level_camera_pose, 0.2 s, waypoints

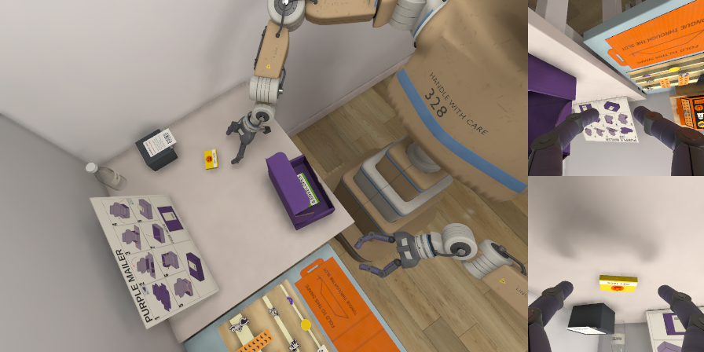R -182 905 437, -56 82 -10, 19 1 -98, 99, tips 0 -58 146, 0 57 147. L 214 850 57, -83 54 -10, 11 -1 -99, 40, tips 0 29 146, 0 -28 147. Base. Camera 971, -7 94 34, 100 7 0
R454726359444582490519501402099t500500500i500500500 L553712264417554490511499401040t500500500i500500500 B500500500

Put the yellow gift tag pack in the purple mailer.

R447726356442581490516500401094t500501500i500499500 L554713264417554490511499401039
